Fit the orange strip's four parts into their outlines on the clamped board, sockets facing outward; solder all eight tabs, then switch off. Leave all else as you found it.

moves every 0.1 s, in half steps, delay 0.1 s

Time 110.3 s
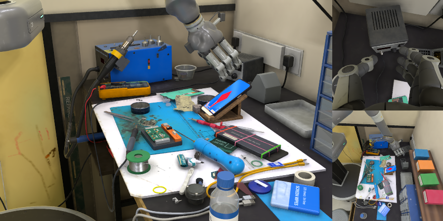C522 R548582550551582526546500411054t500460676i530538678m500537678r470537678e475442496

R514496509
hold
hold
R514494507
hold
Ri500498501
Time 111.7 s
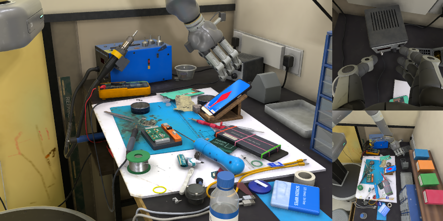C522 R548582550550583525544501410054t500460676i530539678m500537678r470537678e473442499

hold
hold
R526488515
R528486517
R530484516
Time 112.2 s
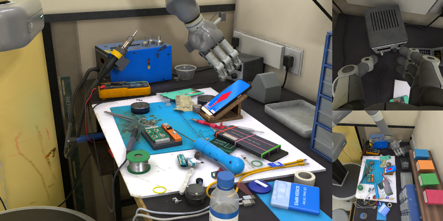C522 R548582550550583525543501410054t500460676i530539678m500537678r470537678e472442499

R532484518i500496501
R532484518
hold
hold
hold
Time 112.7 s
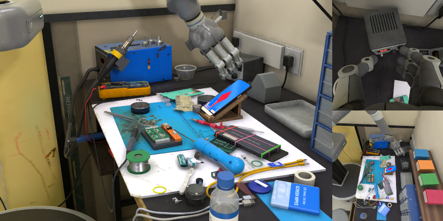C522 R549581550551583524542501409054t500460676i530539678m500537678r470537678e471441500

Ri500494501
hold
Ri500493501
R515498511i500492501
R507498507
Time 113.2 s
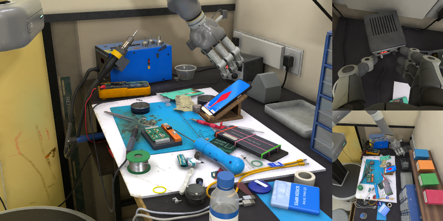C522 R550580551552582524543500410054t500460676i530540678m500537678r470538678e471441500

R502500500
R493500495i500492500
R483498489i500493499
R474492485
R460470484i500498499
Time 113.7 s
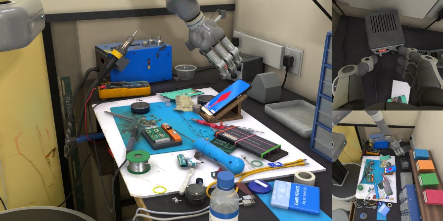C522 R548580549551582526545500411054t500460676i530535679m500538678r470538678e474440496

R448448484498498502500i500504499
R441436492499498504500i500505499
R444438495499498504500i500505500
R460456496496498503500
R477472499
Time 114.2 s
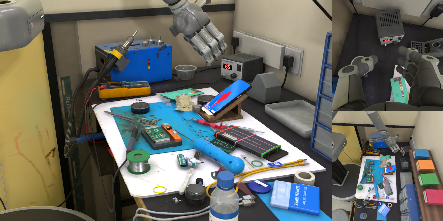C522 R534567546549583527547500412054t500460676i530536678m500538678r470538678e463426491

R490488500
hold
hold
R500498500
hold
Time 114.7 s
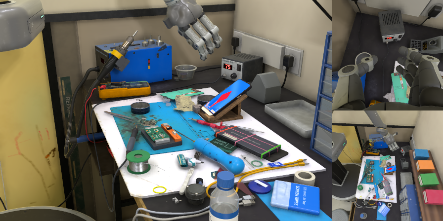C522 R531563546548583526548500412054t500460676i530537678m500537678r470538678e457422493

hold
Ri500501500r500501501
Rt500492503i500512502m500508503r500514503
Rt500475506i500537502m500525505r500536503
Rt500458503i500564493m500542503r500570489
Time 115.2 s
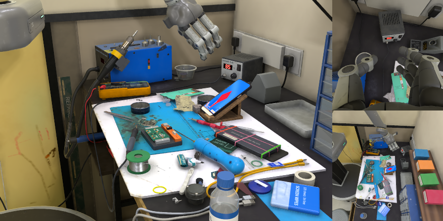C522 R531563546548584526548500412057t500459676i530540679m500539678r470541679e457422493

Rt500455498i500573477m500542498r500564483
Rt500470496i500549479m500530495r500543482
Rt500484496i500523486
Rt500492496i500510492r500513491
Rt500495498r500509493
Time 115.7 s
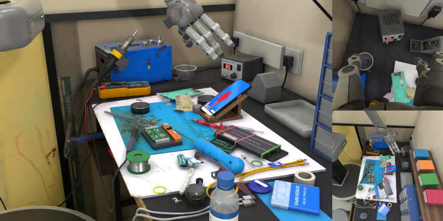C522 R531563546548584526548500412152t500412678i530619661m500588679r470614665e457422493

R500500498t500501499m500496500r500508494
R500500488500506502500t500511499m500488500
R499502474501514504500
R499502457502522508500t500510499m500489499
R499504443502528510500t500508499m500489499
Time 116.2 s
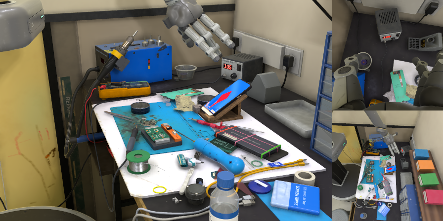C522 R531563543549584524543501410139t500417677i530624657m500579679r470625657e456422493

R499504435502532510500t500507500m500489500
R498506433502534510500t500507500m500488500
R499504437502532510500t500507500m500487500
R498504439502532510500t500507500m500488500
R498504439502532510500t500508499m500488500
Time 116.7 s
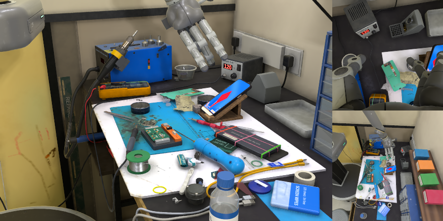C522 R531564526545588512514506401112t500428676i530625657m500563678r470625657e448421499

R499504437500532508500t500508500m500488500
R500504431500534510500t500509499m500488495
R500504431500534510500t500509500m500488490
R500506431500534510500t500510500m500487483
R500506433500534510500t500510500m500488487
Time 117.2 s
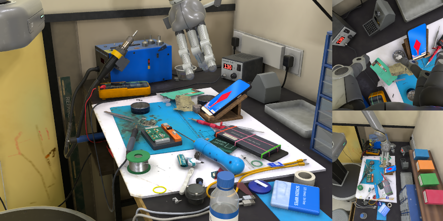C522 R530565507539592500481508402081t500439676i530625657m500543673r470625657e439426512

R500504433502534510500t500510500m500489492
R500504433502534512500t500511494m500490498
R500504433502534512500t500512489m500488499
R500506433500534510500t500512485m500487499
R500504433502534510500t500513486m500493499
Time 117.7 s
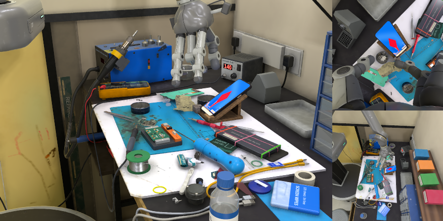C522 R530566488528596491450507414048t500455672i530625657m500526660r470625657e443431515

R500504431502534512500t500510491m500495500
R500504433502532512500t500508496m500497500
R501504434502532510500t500505499
R499504447502526508500t500505501m500498500
R501502463499518506500t500508501
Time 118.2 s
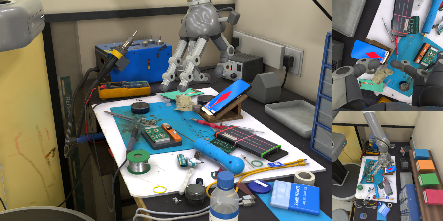C522 R529568470514598487424502435023t500470657i530625657m500516660r470625657e452436513

R502500479499510504500t500502500
R500500492t500506498i500497503m500492497r500498502
Rt500505500i500501500m500499500r500499500
Rt500505500
Rt500505501i500501499m500504502
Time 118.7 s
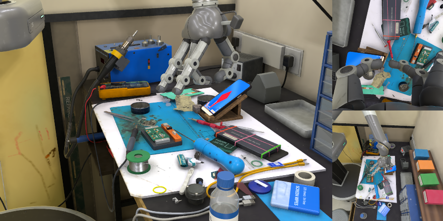C522 R529568464510598486419500442012t500477657i530624658m500512659r470624658e456438512

Rt500501500m500499500r500503497
Rt500505497i500497502m500491495r500502498
Rt500503500i500502498m500501500r500503497
hold
Ri500505496r500506494 B494500500
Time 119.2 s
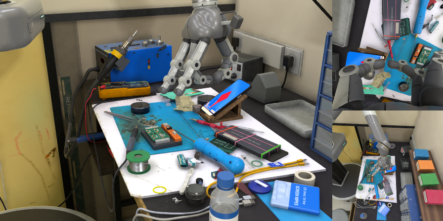C522 R530568464510598486419500442004t500482657i530620661m500509657r470618663e456438512

Ri500505496 B480500500
Ri500502498 B466500500
B459500500
Ri500501499 B461500500
B473500500
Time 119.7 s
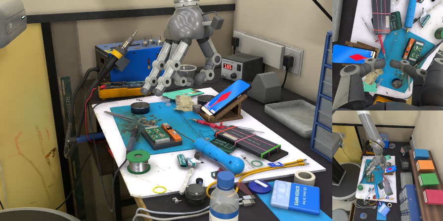C522 R517568462510598486419500442009t500483658i530623659m500515660r470619662e443438510

B489500500
hold
hold
hold
hold
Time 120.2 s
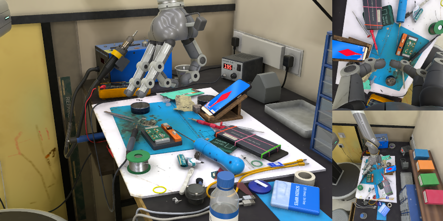C522 R510568461510598486419500442009t500483658i530623658m500515660r470619662e436438509

hold
R493506495502504502500
R486514491505508503500
R476524482509516506500
R467534476512522508500
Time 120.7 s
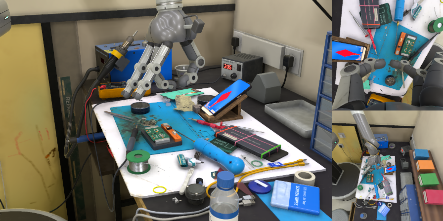C522 R508570460508599487417500444009t500483658i530623658m500515660r470619662e438438508

R462538473514524509500
R462538473514522509500
R473528479511516506500
R483516489507510505500
R491506496
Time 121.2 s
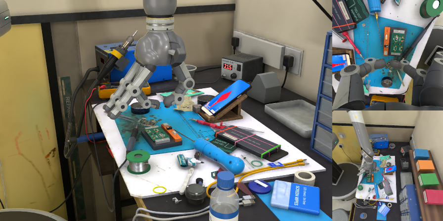C522 R499579454500600498407499462009t500483658i530623658m500515660r470619662e447438499

hold
hold
R500500500
hold
hold
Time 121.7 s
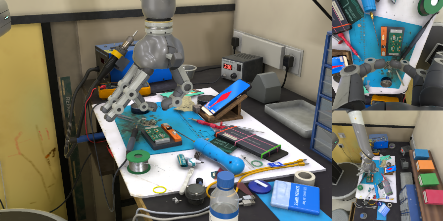C522 R498580453498600499407498464009t500483658i530623658m500515660r470619662e448439499

R500500498500510500500i500501499
R499500496500520500500i500502498m500499500r500505496
R501502494500534500500
R500504492500548500500r500505496
R502504489500556500500r500504496
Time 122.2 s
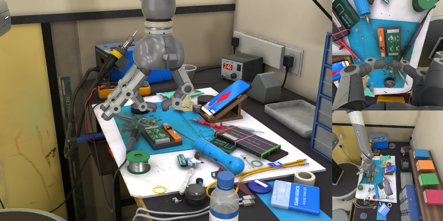C522 R498580453498600499402498479008t500483658i530623659m500515660r470621660e449439499

R502504489500560500500
R502504489500562500500
R500504488500562500500r500501499
R500504488500562500500
R502504489500560500500
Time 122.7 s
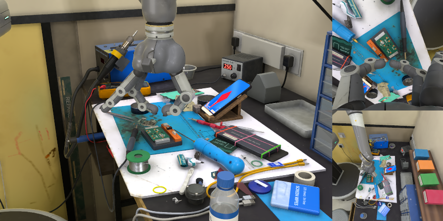C522 R498581450498600500407498536008t500483658i530623659m500514660r470625657e451441498

R502502489500560500500e507510503
R500502490500560500500e505510503
R500504490500562500500
R502504489500562500500
R502504489500560500500
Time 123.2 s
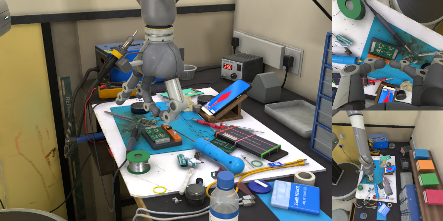C522 R498582447499600501443498582008t500483658i530623659m500514660r470625657e453443498

R500504490500560500500
R500504490500562500500
R502504489500562500500
R502504489500560500500
R500504490500560500500
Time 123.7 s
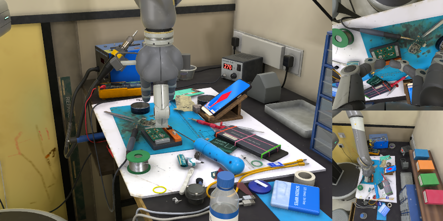C522 R499583444500600502500498600008t500483658i530623659m500514660r470625656e454445497

R500504490500562500500e504508501
R500504488500562500500e504508501
R502502489500560500500e505504497
R502502489500560500500e505504497
R500504490500558500500
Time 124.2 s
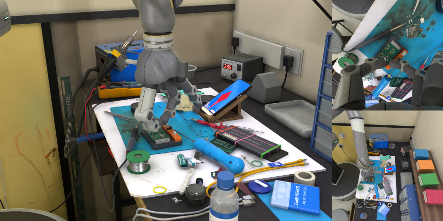C522 R499584441501600501556498583008t500483658i530623659m500514660r470625656e456446496

R500504492500552500500
R501502494500538500500
R501500496500524500500
R500500498
R500500500500502500500
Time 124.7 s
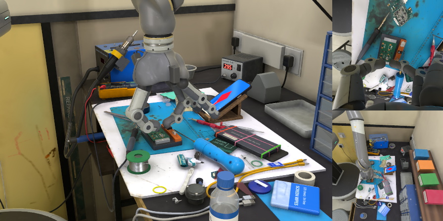C522 R499585439501600501585498552008t500483658i530623659m500514660r470625656e457447495

hold
R500500500
hold
hold
R500508500
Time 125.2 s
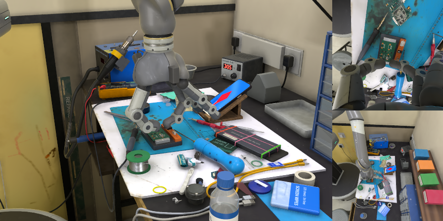C522 R499585439501600501586498551008t500483658i530623659m500514660r470625656e457447495

R500518500
R500522500
R500518500
R500510500
hold
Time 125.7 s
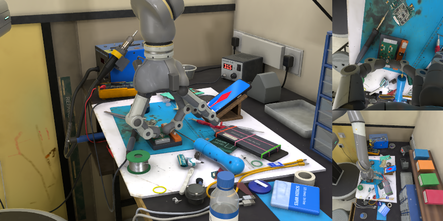C522 R499589439501600501586499551008t500483658i530623659m500514660r470625656e459450495

Rm500501501
Rt500501500
Rm500501502
hold
Rt500504500i500502498m500497501
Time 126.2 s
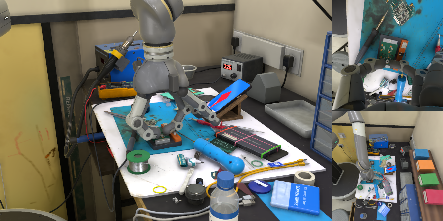C522 R499589439502600501586498551007t500483658i530623659m500514659r470625656e459450495

Rt500505500m500496501
Rt500505500m500496501
Rt500504500m500496500
Rt500500499m500499499r500499501
Ri500501499r500497503
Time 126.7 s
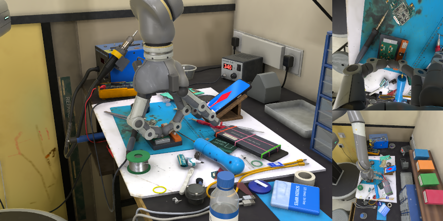C522 R499589439502600501586498551000t500487658i530622659m500510660r470625656e459450495

Ri500500499r500495504
Ri500499500r500495505
Rr500496504
Rr500497502
R500498500r500499500
